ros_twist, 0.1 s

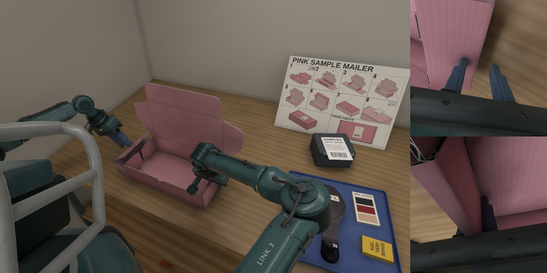R 512 -46 19, 35 -1 -94, 1 100 -1, 9. L 497 336 80, 21 -40 -89, 1 91 -41, 37. Base. Camera 22 -297 695, 66 38 -64, 45 -89 -6

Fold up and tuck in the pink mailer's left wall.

right_twist: {linear: {x: 0.000, y: 0.000, z: 0.000}, angular: {x: 0.00, y: 0.00, z: 0.00}}
right_gripper: {position: 0.000}
left_twist: {linear: {x: -0.002, y: -0.064, z: 0.033}, angular: {x: 0.19, y: -0.29, z: 0.13}}
left_gripper: {position: 0.048}
cmd_vel: {linear: {x: 0.000, y: 0.000}, angular: {z: 0.00}}
